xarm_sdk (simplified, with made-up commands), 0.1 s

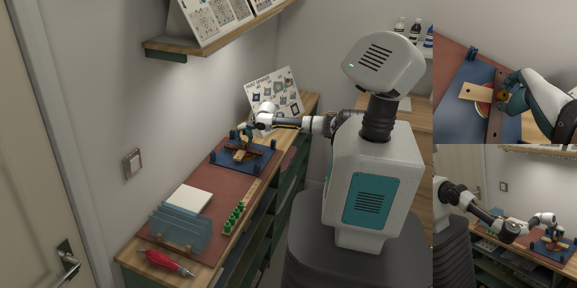R 419 -627 92, -1 0 -100, 91 -41 -1, 30, tips 15 24 124, 24 69 125, 7 69 125, -10 40 63, -22 39 57. Base. Camera 139 734 970, 25 -81 -54, -96 -29 -1
arm.set_servo_cartesian([419.5, -626.7, 91.6, -179.5, 0.0, 65.7])
arm.set_gripper_position(263)
arm.move_thumb(14.9, 24.3, 124.5)
arm.move_index(23.9, 68.8, 125.4)
arm.move_middle(6.6, 69.1, 125.0)
arm.move_ring(-9.7, 40.5, 63.4)
arm.move_little(-21.7, 39.0, 57.5)
base.move(0.0, 0.0, 0.0)

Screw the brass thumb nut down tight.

arm.set_servo_cartesian([419.7, -629.1, 92.8, -180.0, 0.0, 81.8])
arm.set_gripper_position(260)
arm.move_thumb(14.1, 24.2, 124.5)
arm.move_index(23.9, 68.9, 125.4)
arm.move_middle(6.7, 69.0, 124.9)
arm.move_ring(-9.7, 40.4, 64.5)
arm.move_little(-20.7, 39.0, 59.5)
base.move(0.0, -0.2, 0.0)
